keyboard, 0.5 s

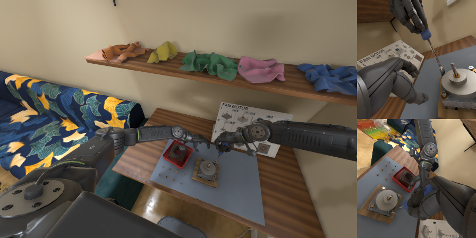R 209 507 298, 3 100 -4, -85 5 52, 22, tips 13 21 104, 20 55 106, 5 55 105, -9 36 47, -18 35 43. L 141 612 362, 39 90 -18, -91 35 -22, 49, tips 13 -8 104, 20 -70 106, 5 -70 105, -8 -34 55, -18 -33 50. Base. Camera 753, 0 71 70, 100 0 0

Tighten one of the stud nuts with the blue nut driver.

R> d1 w1 e15 x15
